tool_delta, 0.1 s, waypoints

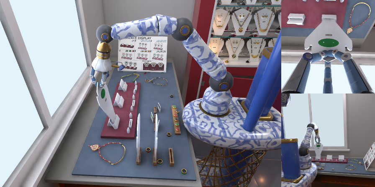R -202 456 778, -21 98 2, -51 -10 -85, 2, tips 0 -8 145, 6 1 145, -12 6 148. Base. Camera 1602, 0 55 84, 100 1 0

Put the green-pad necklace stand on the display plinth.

R481511515498495500498t500509495i486494491m518491489 B501500500
